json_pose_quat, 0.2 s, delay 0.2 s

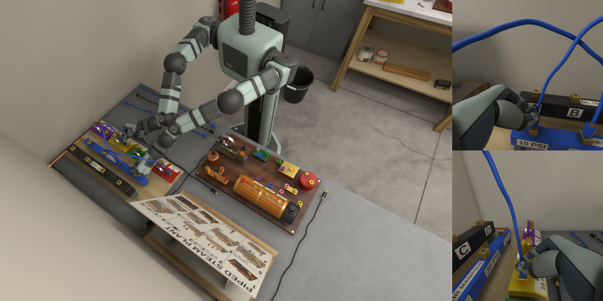R 686 -203 84, 78 -12 -62, -14 -99 2, 0, tips 16 33 105, 14 47 106, 5 37 53, -9 35 47. L 752 -11 124, 49 -62 -61, -79 -61 -3, 0, tips 16 -32 105, 14 -44 106, 5 -37 58, -9 -35 52. Base. Camera 788 599 994, -35 -38 -86, -68 73 -5
{"right": {"position": [0.686, -0.203, 0.084], "rotation": [0.037, 0.897, -0.058, 0.437], "gripper": 0.000, "thumb": [0.016, 0.033, 0.105], "index": [0.014, 0.047, 0.106], "middle": [0.005, 0.037, 0.053], "ring": [-0.009, 0.035, 0.047]}, "left": {"position": [0.752, -0.011, 0.124], "rotation": [0.184, 0.802, -0.403, 0.400], "gripper": 0.000, "thumb": [0.016, -0.032, 0.105], "index": [0.014, -0.044, 0.106], "middle": [0.005, -0.037, 0.058], "ring": [-0.009, -0.035, 0.052]}, "base": [0.000, 0.000, 0.000]}

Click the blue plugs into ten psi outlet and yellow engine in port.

{"right": {"position": [0.690, -0.202, 0.077], "rotation": [0.034, 0.899, -0.058, 0.434], "thumb": [0.015, 0.056, 0.096], "index": [0.018, 0.023, 0.096], "ring": [-0.009, 0.036, 0.047]}, "left": {"position": [0.747, -0.013, 0.105], "rotation": [0.185, 0.805, -0.404, 0.394], "thumb": [0.014, -0.041, 0.101], "index": [0.016, -0.034, 0.102], "middle": [0.005, -0.037, 0.057], "ring": [-0.009, -0.035, 0.051]}}
